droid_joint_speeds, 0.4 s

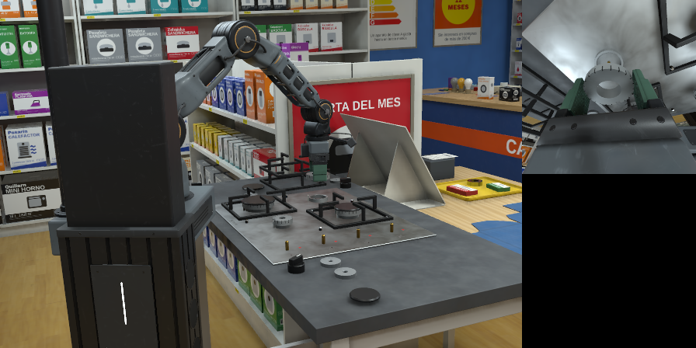R joints 45 44 90 0 47 34, 417 -363 83, -1 0 -100, -98 -19 1, 68. Torso joints 574. Base. Camera -1248 -454 470, 96 15 -22, 14 -99 -5

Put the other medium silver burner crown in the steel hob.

[0.00, 0.04, -0.01, 0.00, -0.03, 0.00, 0.40, 0.000, 0.000, 0.000, 0.000]
